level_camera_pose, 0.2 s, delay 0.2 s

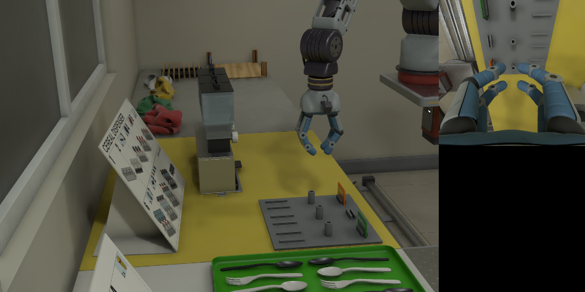R 228 471 1330, -1 100 0, -100 -1 -8, 18, tips 19 -17 147, 18 17 146, -18 17 146, -18 -17 147. Base. Camera 649, -1 33 95, 100 4 0
R557618582499600500400499492018t500500500i500500500m500500500r500500500 B500500500

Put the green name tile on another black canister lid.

R572629559499600499400499492018
